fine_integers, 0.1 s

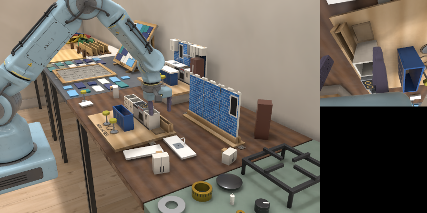R 565 -41 108, 0 -1 -100, -100 0 0, 67. Base. Camera 88 -997 568, 44 82 -38, 88 -48 -2
56467,-4084,10762,22141,-22173,48,6661,0,0,0

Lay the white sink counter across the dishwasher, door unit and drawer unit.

56608,-10151,9736,21829,-22580,-26,7113,-3,9,1
